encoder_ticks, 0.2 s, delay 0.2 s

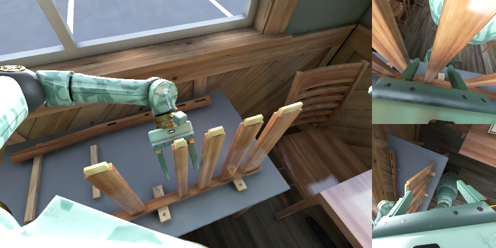R joints 119 66 -98 109 -101 104 -148, 433 -288 1176, 7 27 -96, -35 -90 -28, 110. L joints 72 42 -92 103 -83 87 61, 298 89 956, -63 -48 -61, -60 80 0, 70. Torso joints 380. Base. Head 17 53. Camera 123 22 1408, 57 18 -80, 29 -96 0
3407,2801,930,3286,904,3236,362,110,2865,2520,996,3219,1109,3037,2742,70,380,0,0,2048,2242,2652

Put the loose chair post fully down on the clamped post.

3407,2802,930,3286,904,3236,362,110,2920,2561,1001,3146,1122,3123,2683,70,380,0,0,2048,2242,2651
